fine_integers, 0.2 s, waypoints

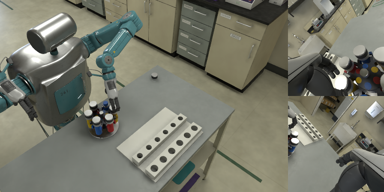R 299 -314 322, 0 0 -100, 100 -1 0, 96, tips 15 -12 123, 21 106 124, 4 106 125. L 455 15 152, 1 1 -100, -85 53 0, 41, tips 15 -19 124, 21 -75 125, 4 -75 125. Base. Camera 1035 -568 1016, -40 59 -70, 83 56 1
29946,-31355,32184,22297,22080,-23,9600,1501,-1206,12306,2122,10567,12424,404,10635,12532,45529,1510,15199,-15239,27374,69,4056,1527,-1915,12417,2139,-7451,12520,430,-7491,12489,0,0,0

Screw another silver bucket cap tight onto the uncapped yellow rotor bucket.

29986,-31282,32150,22211,22220,-7,9600,1500,-1198,12309,2123,10560,12426,403,10630,12534,45542,1450,15204,-25470,18317,85,3971,1509,-1919,12418,2137,-7459,12518,431,-7499,12485,-4,-4,-1
